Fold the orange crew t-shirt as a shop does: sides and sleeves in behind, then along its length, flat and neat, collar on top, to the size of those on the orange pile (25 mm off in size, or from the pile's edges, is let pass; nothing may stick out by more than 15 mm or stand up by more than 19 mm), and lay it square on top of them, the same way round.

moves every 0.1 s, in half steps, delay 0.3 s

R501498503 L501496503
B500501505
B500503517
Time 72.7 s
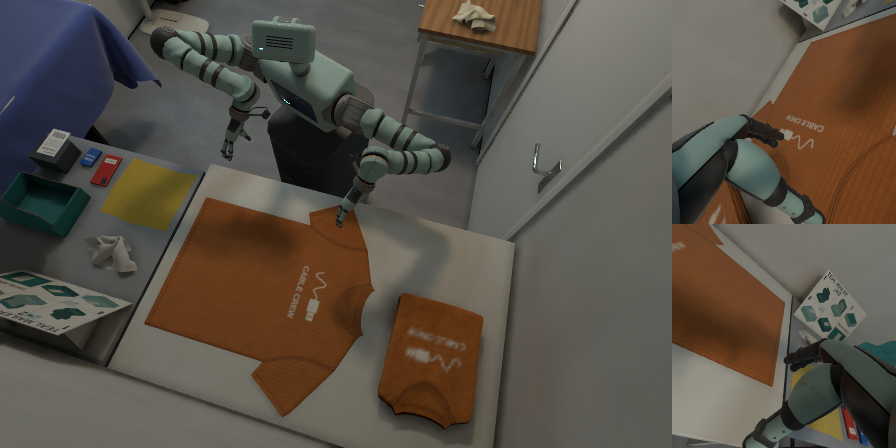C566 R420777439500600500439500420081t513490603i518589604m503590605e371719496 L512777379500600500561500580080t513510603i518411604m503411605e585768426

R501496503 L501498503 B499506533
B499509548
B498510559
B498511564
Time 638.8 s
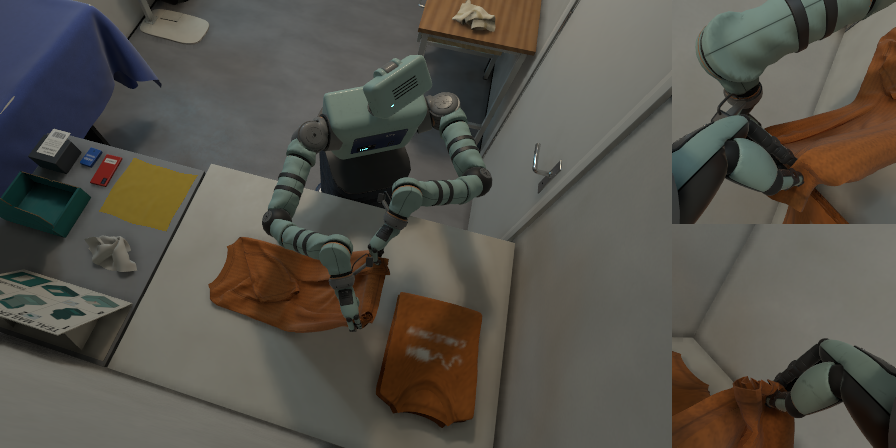C566 R516761290525588459500458409000t513530605i518543606m503542606e458773370 L531761335502594466564525572002t512473605i518458605m501458606e607754396

hold
R511492502 L511494502
R520490498 L520492498
R525490496 L525490496
R525492496 L525490496
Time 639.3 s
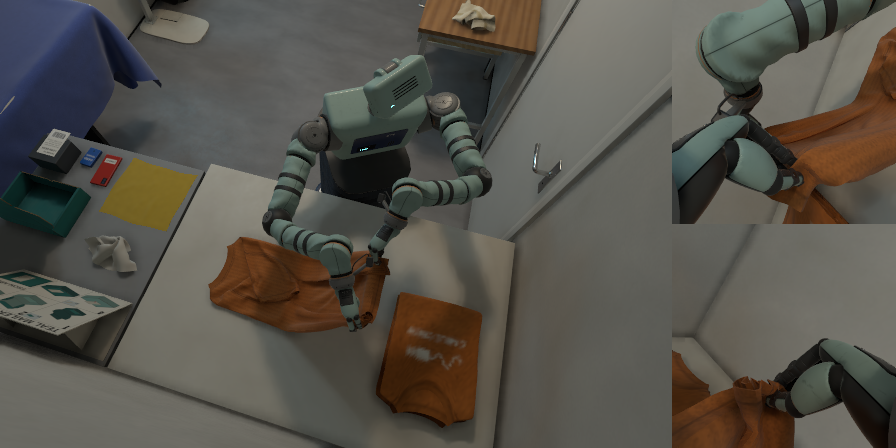C566 R516761290525588459500458409000t513530605i518543606m503542606e458773370 L531761335502594466564525572002t512473605i518458605m501458606e607754396

R523490497 L523490497
R522490499 L522490499
R522490499 L523490497
R520490498 L520492498500502500500
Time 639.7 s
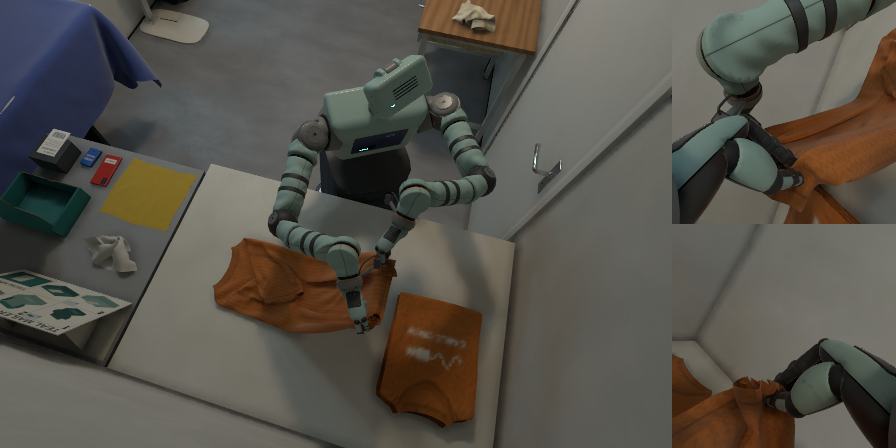C566 R521760288525588459500458409000t513530605i518543606m503542606e462772368 L536760334502594466564525572002t512473605i518458605m501458606e610754396

R503492502499500497500 L502494504498502499500
R485492510496502495500 L485494510498500496500
R474494513497502494500 L474494513498500496500
R471496511497500494500 L472494512498500496500
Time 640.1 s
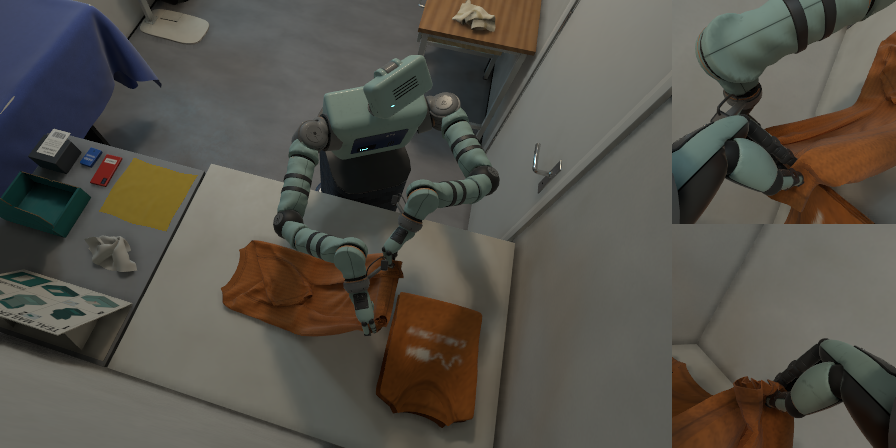C566 R526759287525588459500458409000t513530605i518543606m503542606e467770367 L540759333502594466565525572002t512473605i518458605m501458606e613754397

R473496510497500494500 L473494510498500496500
R475496511499500495500 L475494511498500496500
R477494512499500495500 L477496512498500496500
R477494512496500495500 L477496512498502496500
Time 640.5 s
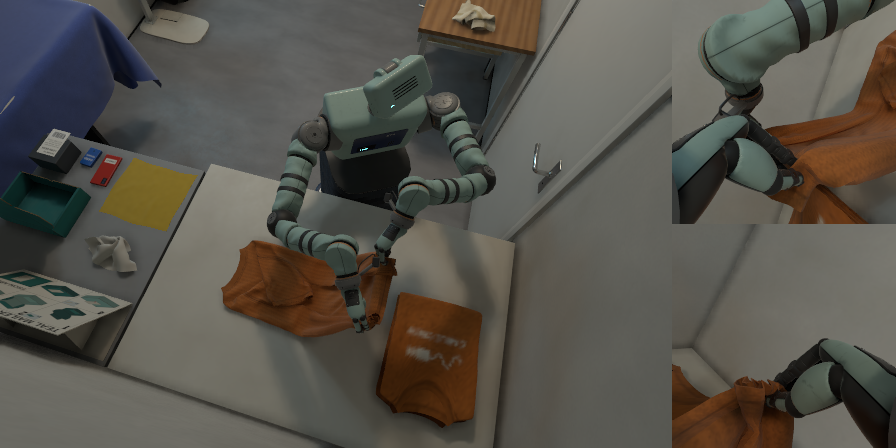C566 R520758288529585457497455411000t513530605i518543606m503542606e461772368 L535758334505593464566524571002t512473605i518458605m501458606e610753396

R475494511496500495500 L475494511498502496500
R475496511499500495500 L475494511498500496500
R473496510499500495500 L477496512498500496500
R475494511497500494500 L477496512497500498500
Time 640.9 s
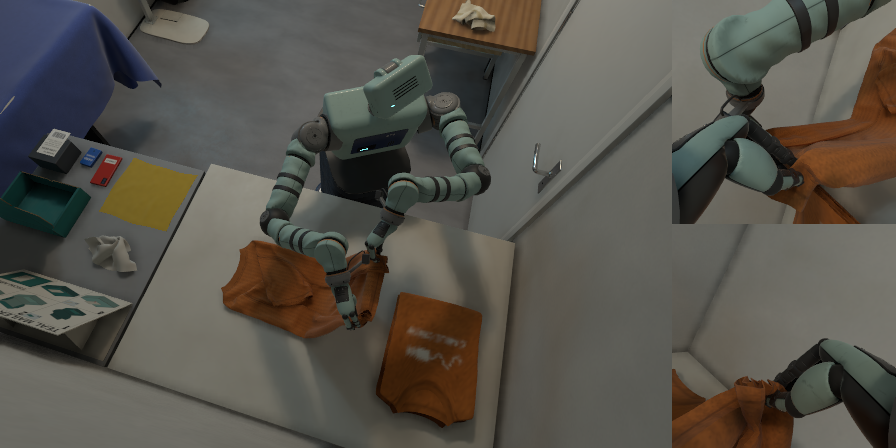C566 R515758290532583455495454412000t513530605i518543606m503542606e455774370 L529758336507592462567524570002t512473605i518458605m501458606e605751396

R475494511497502494500 L475494511497500498500
R477496512499500495500e475502511 L475494511498502496500
R475496511499500495500 L477494512496502495500
R475494511497500494500 L476496514496500495500
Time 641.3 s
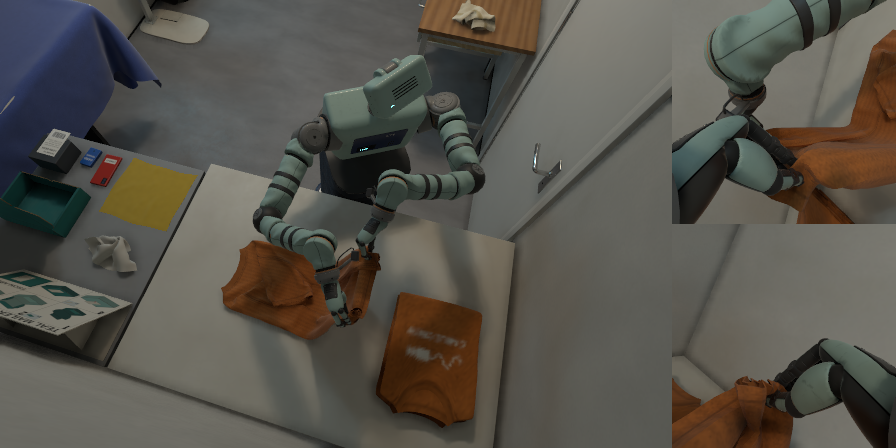C566 R509757292536580453492452412000t513530605i518543606m503542606e450776373 L523758338510591460567523570002t512473605i518458605m501458606e600749395

R475494511496500495500 L475496511498500496500
R475496511498500496500 L475494511498500496500
R475494511499502495500 L477494512498500496500
R478494510497500494500 L477494512497502498500
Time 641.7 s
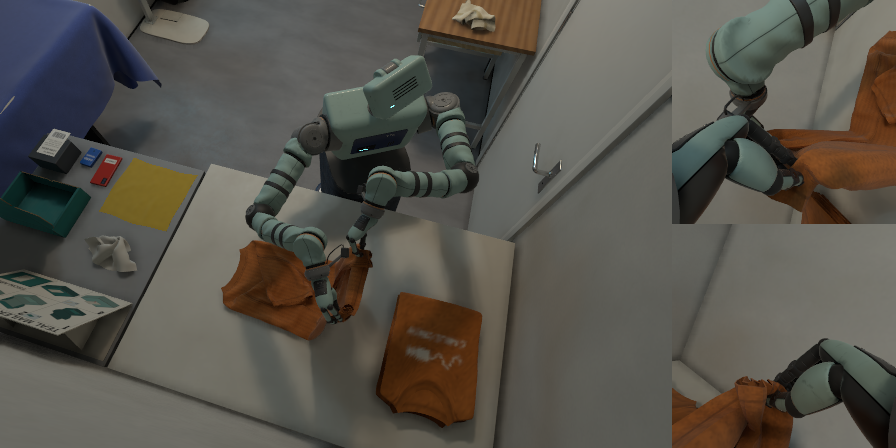C566 R503757294540578451490451413000t513530605i518543606m503542606e444777376 L518757340513590458569522569002t512473605i518458605m501458606e595748395

R475496511497500494500 L475494511497502498500
R475496511499500495500 L475496511498500496500
R475494511499500495500 L475496511498500496500
R475494511497500494500 L477494512498500496500
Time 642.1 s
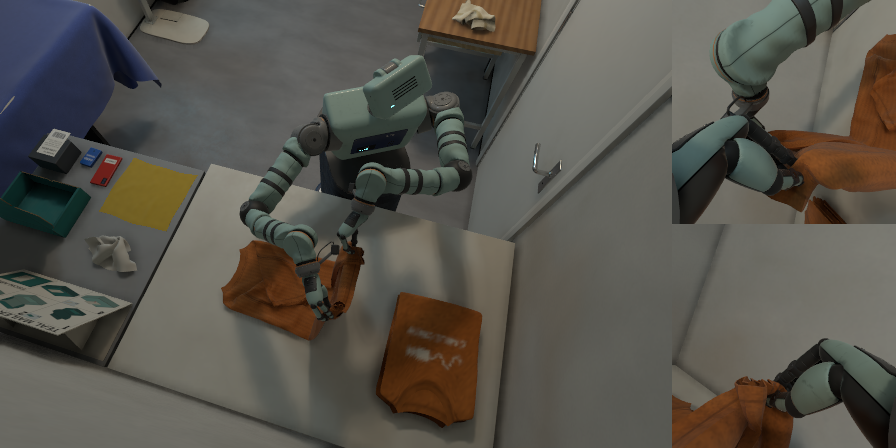C566 R497757295543575450488450414000t513530605i518543606m503542606e438778380 L512757341515589456570522568002t512473605i518458605m501458606e590746396

R475496511496502495500 L477496512498500496500
R478494510498502496500 L478496510498500496500
R489494507499500497500 L488496509
L499496506
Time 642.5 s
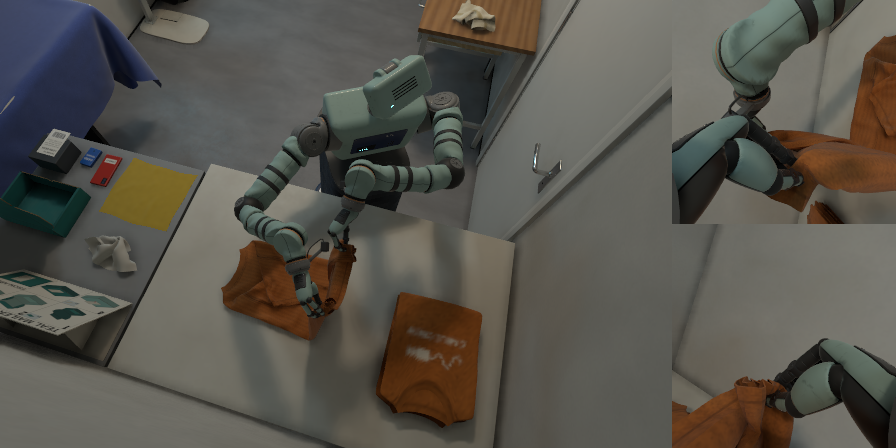C566 R492756297546572449486449415000t513530605i518543606m503542606e433780384 L507756343517588455570521568002t512473605i518458605m501458606e584744397

L502496504
hold
hold
hold
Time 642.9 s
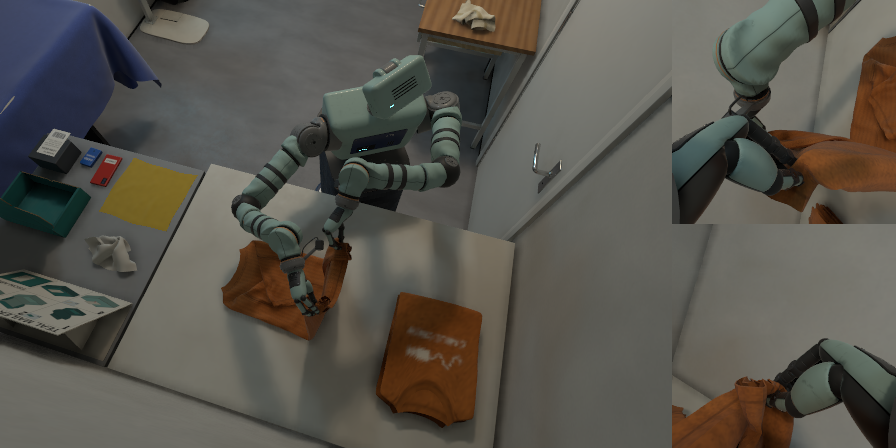C566 R489756298547571448484448416000t513530605i518543606m503542606e431780386 L504756344519587454571520568002t512473605i518458605m501458606e581743397

hold
hold
hold
hold
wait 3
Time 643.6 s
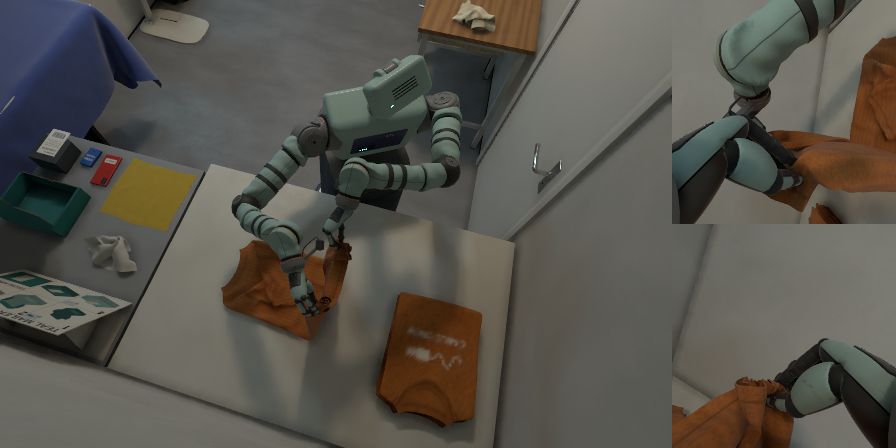C566 R489756298547571448484449416000t513530605i518543606m503542606e431780386 L504756344519587454571520568002t512473605i518458605m501458606e581743397

hold
R505496503 L505496503
R511496502 L511496502 B500499498
R518496501498498499500 L515496502 B499497496
R523498500 L521496500498498499500 B499496494
R531496499500496500500 L525496501498496499500 B499495492
R539494497 L532498500500496500500 B498493491
R546496496500496500500 L540496498500496500500 B497492489
